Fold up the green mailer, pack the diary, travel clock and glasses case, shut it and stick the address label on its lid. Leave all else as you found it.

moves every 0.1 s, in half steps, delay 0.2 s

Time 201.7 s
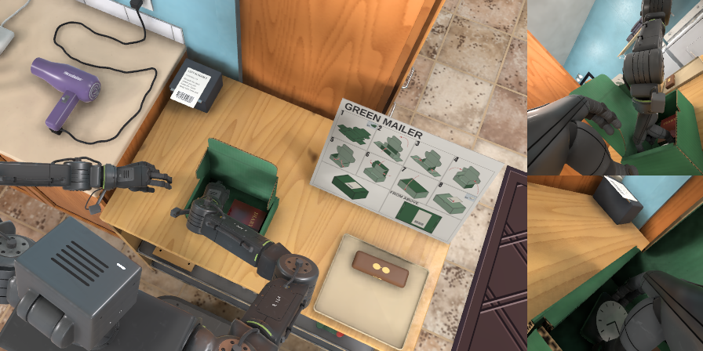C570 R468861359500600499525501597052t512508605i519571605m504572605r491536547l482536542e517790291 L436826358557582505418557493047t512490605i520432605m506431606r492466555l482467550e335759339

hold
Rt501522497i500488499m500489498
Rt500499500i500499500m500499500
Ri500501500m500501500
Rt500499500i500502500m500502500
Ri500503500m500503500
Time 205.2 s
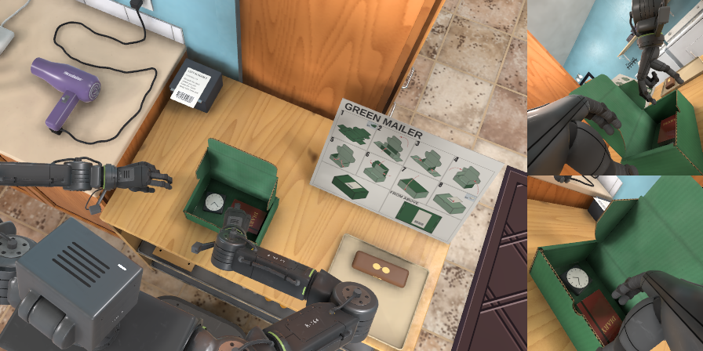C570 R484837332500600501514499599068t513499605i519580606m505580605r491534555l482532550e544777274 L436826358557582505418557493047t512490605i520432605m506431606r492466555l482467550e335759339

R627498455500510500500e550438402
R632500469500512500500
R633502477500512500500
R633502483500514500500
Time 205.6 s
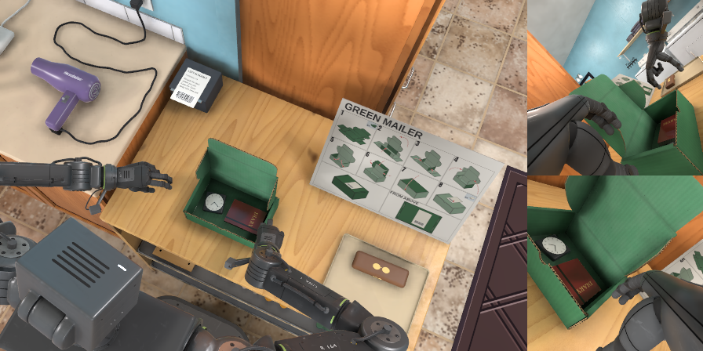C570 R505836323500600500519500598068t513499605i519580606m505580605r491534555l482532550e555768255 L436826358557582505418557493047t512490605i520432605m506431606r492466555l482467550e335759339

R635500484500512500500
R636500483500514500500
R635500481501512498500
R633500483501514498500
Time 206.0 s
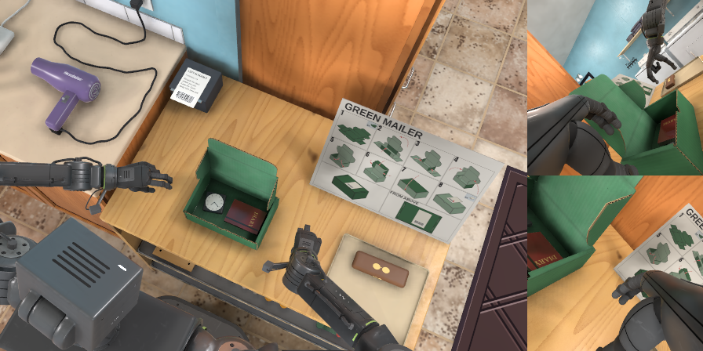C570 R528837320500600500526500597068t513499605i519580605m505580605r491534555l482532550e559759242 L436826358557582505418557493047t512490605i520432605m506431606r492466555l482467550e335759339

R633500483501512498500
R633502483500512500500
R631518479498512499500e502484491
R625534477500510497500e502494504
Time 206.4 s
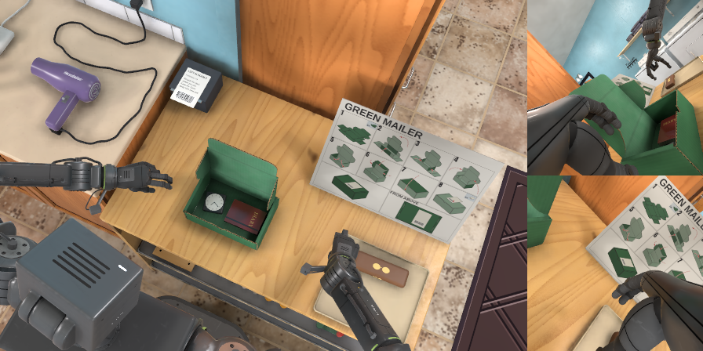C570 R550837317500600500533500594068t513499605i519580606m505580605r491534555l482532550e560753234 L436826358557582505418557493047t512490605i520432605m506431606r492466555l482467550e335759339

R621544473501510498500
R614546473501508498500
R580532479
R541516489
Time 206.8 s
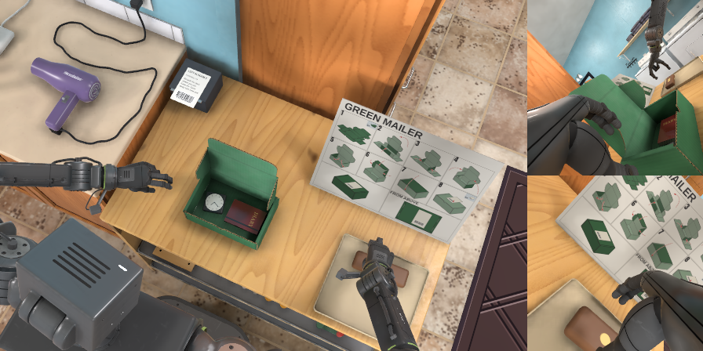C570 R572843313500600500538500592068t513499605i519580605m505580605r491534555l482532550e560751233 L436826358557582505418557493047t512490605i520432605m506431606r492466555l482467550e335759339

R512502497
hold
R498498499
hold
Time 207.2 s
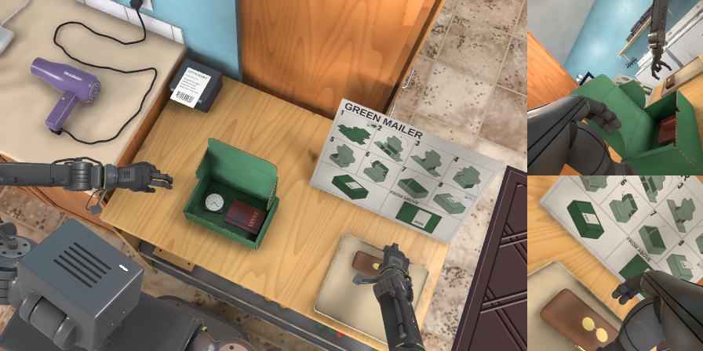C570 R580846311500600500540500592068t513499605i519580606m505580605r491534555l482532550e560752235 L436826358557582505418557493047t512490605i520432605m506431606r492466555l482467550e335759339

hold
hold
R496500499
hold
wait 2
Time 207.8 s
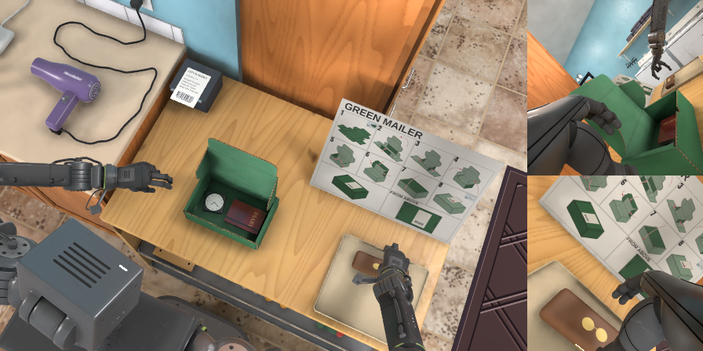C570 R580846311500600500540500592068t513499605i519580606m505580605r491534555l482532550e560752235 L436826358557582505418557493047t512490605i520432605m506431606r492466555l482467550e335759339

R500526497
R502556497
R501576496
R500574497
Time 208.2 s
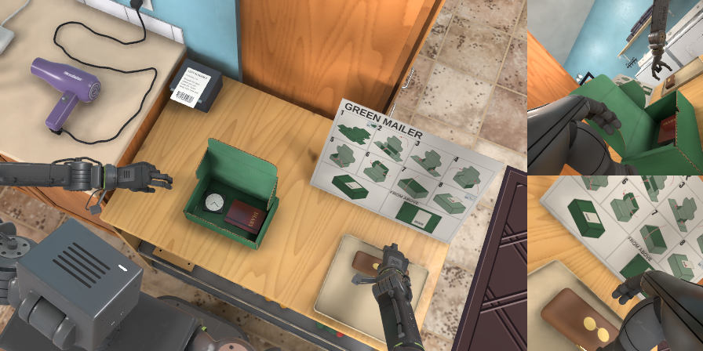C570 R580848311500600500540500592068t513499605i519580606m505580605r491534555l482532550e560753236 L436826358557582505418557493047t512490605i520432605m506431606r492466555l482467550e335759339

R498550499
R497526498
hold
hold
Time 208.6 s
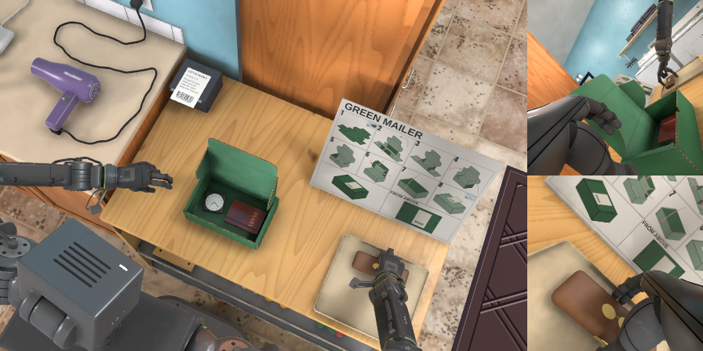C570 R580860311500600500540500592068t513499605i519580606m505580605r491534555l482532550e558761240 L436826358557582505418557493047t512490605i520432605m506431606r492466555l482467550e335759339

hold
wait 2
R500498500
R500496500
hold
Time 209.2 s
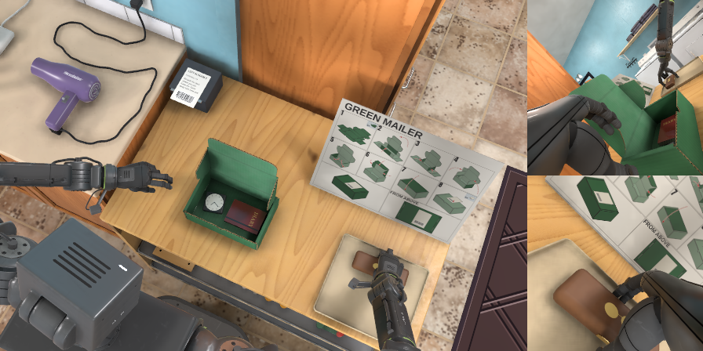C570 R580860311500600500540500592068t513499605i519580606m505580605r491534555l482532550e558762240 L436826358557582505418557493047t512490605i520432605m506431606r492466555l482467550e335759339

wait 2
Rt500502500i500498500m500497500
Rt500508500i500492500m500491500
Rt500511500i500489500m500488500
Rt500511500i500489500m500488500
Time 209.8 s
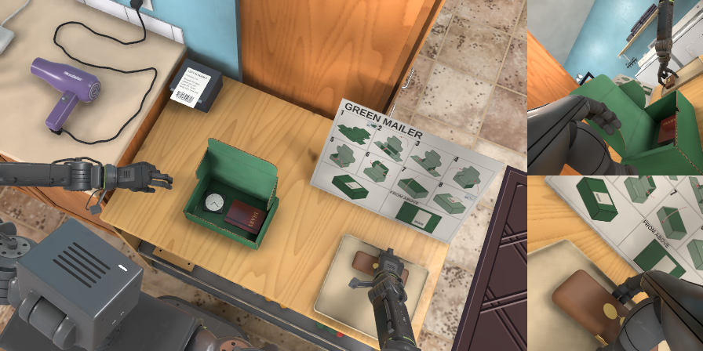C570 R580860311500600500540500592067t513499605i519580606m505579605r491534555l482532550e558762240 L436826358557582505418557493047t512490605i520432605m506431606r492466555l482467550e335759339

Rt500511500i500489500m500489500
Rt500506500i500498500m500497500
Rt501523497i500492499m500491498r500501498l500501499
Rt503538490i499485497m499484495r500500497l501500498
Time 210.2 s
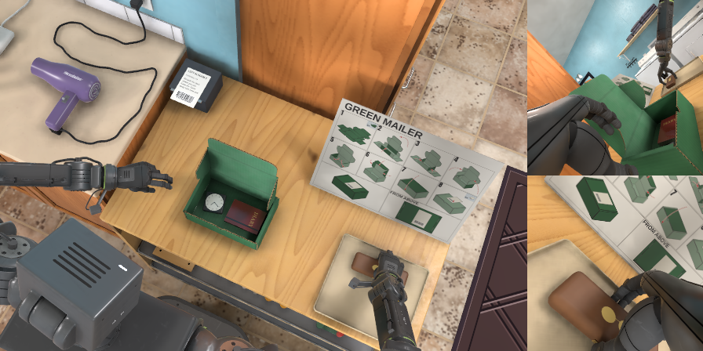C570 R580860311500600500540500592048t513507605i520568606m505568606r491534555l482532550e558762240 L436826358557582505418557493047t512490605i520432605m506431606r492466555l482467550e335759339

Rt504542486i499481496m499481493l501500498
Rt504542485i498478495m499478492r500500498l501500498
Rm499477492r500500498l501500498
Rr500500498l500500498
Rr500500498l500500498
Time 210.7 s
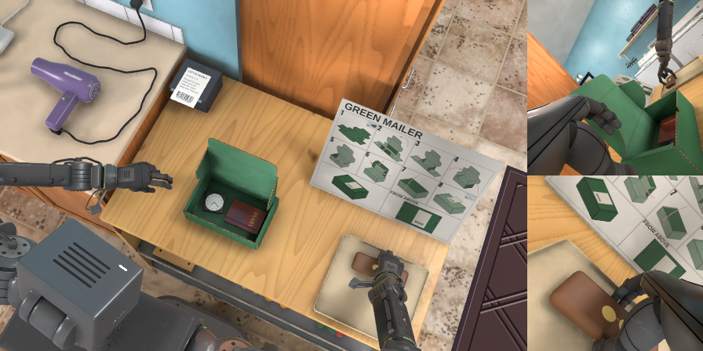C570 R580860311500600500540500592045t513510605i520568605m505568605r491534552l483533547e558762240 L436826358557582505418557493047t512490605i520432605m506431606r492466555l482467550e335759339

hold
Rm500478493r500501498l500501498
Rt503540486r500501498
hold
Rt503539488i499479496m500479494r500501498l500501499
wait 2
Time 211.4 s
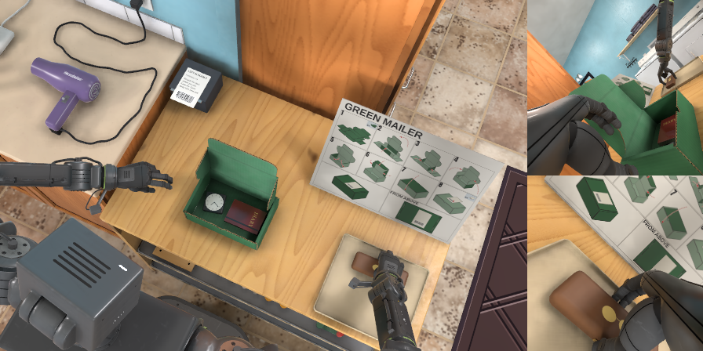C570 R580860311500600500540500592046t513510605i519568605m505568605r492535548l482534544e558762240 L436826358557582505418557493047t512490605i520432605m506431606r492466555l482467550e335759339

R500470500t503538488i498480496m499480494r500501499l500501500
R498440499t503537489
R489410501i499481496
R473398502
R445402505
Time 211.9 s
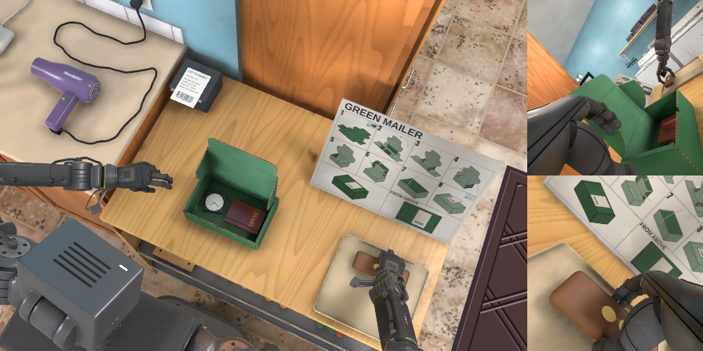C570 R580856311500600500540500592046t513510605i519568605m505568605r492536547l482535543e559759239 L436826358557582505418557493047t512490605i520432605m506431606r492466555l482467550e335759339

R418416507
R388442506
R369468504499498502500
R358486500e499508507
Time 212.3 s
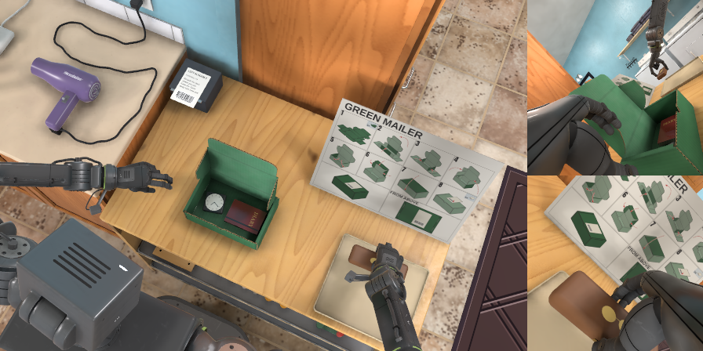C570 R573840312501600500540500592046t513510605i520568605m505568605r492536547l482535543e560750232 L436826358557582505418557493047t512490605i520432605m506431606r492466555l482467550e335759339

R353494499e501514521
R353494499502496501500t502536489m500481494
R353494499
R353494499
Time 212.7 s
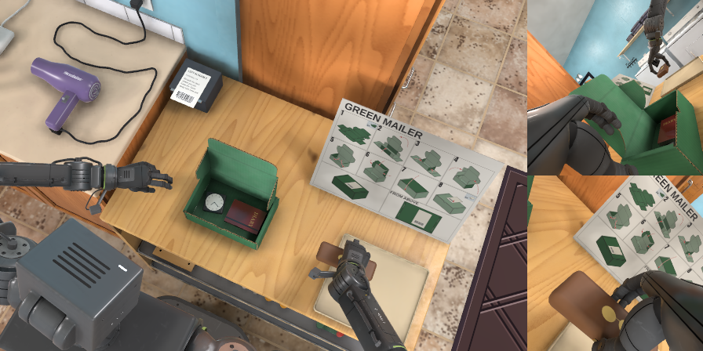C570 R551836313500600499540501592046t513510605i520568605m505568605r492536547l482535543e559751231 L436826358557582505418557493047t512490605i520432605m506431606r492466555l482467550e335759339

R354494501500498500500
R358496512
R362498529499498502500t504536490e477568599
R369500547e465572615
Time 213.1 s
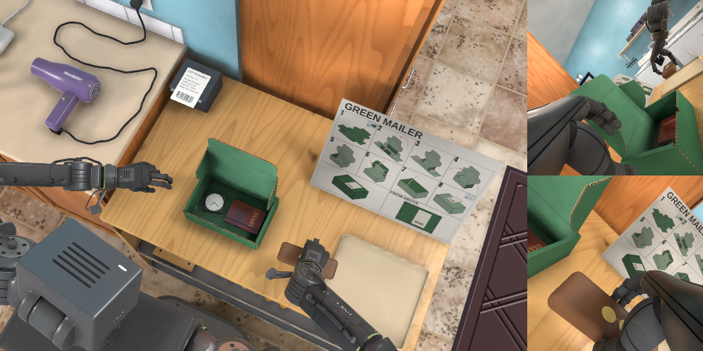C570 R526836313501600500538500592046t512510604i521568605m506568605r492536547l482535543e559757238 L436826358557582505418557493047t512490605i520432605m506431606r492466555l482467550e335759339

R373502560e452570625
R377504566500498500500e442564628
R378502567500498500500e438512665
R390502574t505536490i497482497e432468683
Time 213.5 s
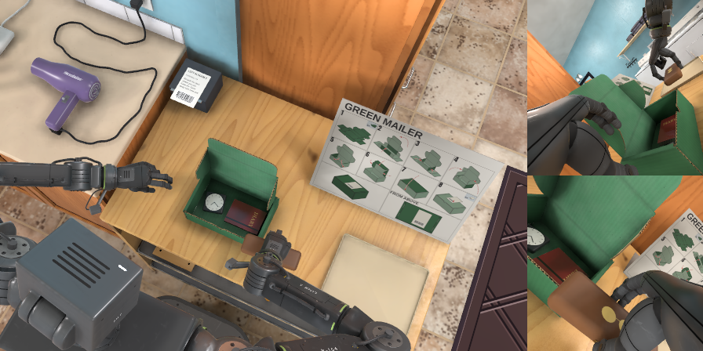C570 R504836320500600499538500593046t512509604i521568605m506568605r492536547l482535543e554769256 L436826358557582505418557493047t512490605i520432605m506431606r492466555l482467550e335759339

R407502585500502500500t506538489e425448675
R432506605500506500500e419450645
R456508621500510500500t504540487i498480496m499480494e420466610
R480524609500510500500e437488570
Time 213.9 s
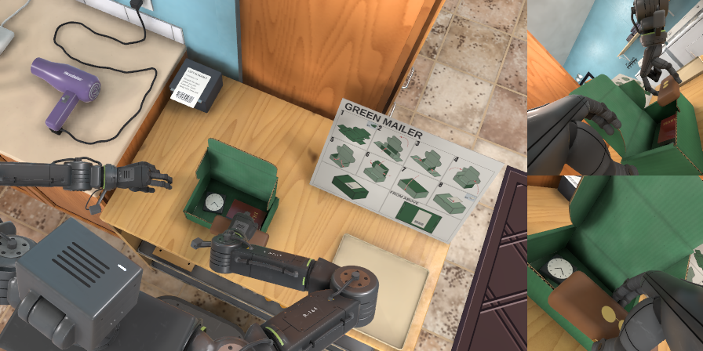C570 R485837333500600500537500593046t514509605i519568605m506568605r492536547l482535543e543769284 L436826358557582505418557493047t512490605i520432605m506431606r492466555l482467550e335759339

R498548580502508501500t502541486i499478495m499479493e450516537
R505574542502504501500e462536513
R505586517e467546500
R504580501e471546495
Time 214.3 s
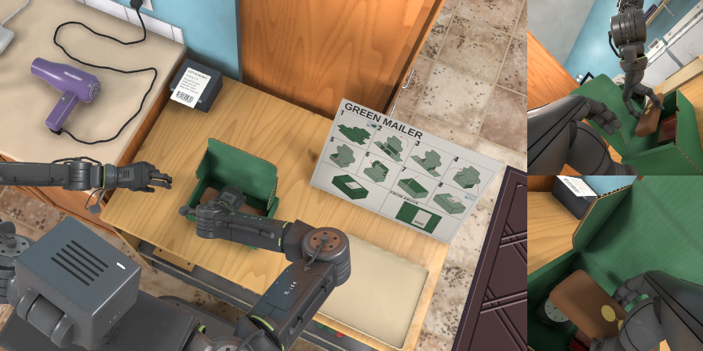C570 R479841352500600499542501591046t515510605i519568605m506568605r492536547l482535543e531766299 L436826358557582505418557493047t512490605i520432605m506431606r492466555l482467550e335759339

R502562497t502540487i498479496
R504538495
R501518496
hold
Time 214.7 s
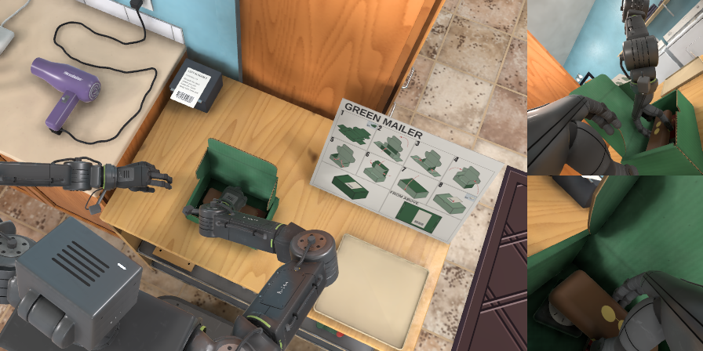C570 R480854354500600499543501590045t514510605i520568605m506568605r492536547l482535543e526773299 L436826358557582505418557493047t512490605i520432605m506431606r492466555l482467550e335759339

hold
hold
hold
hold
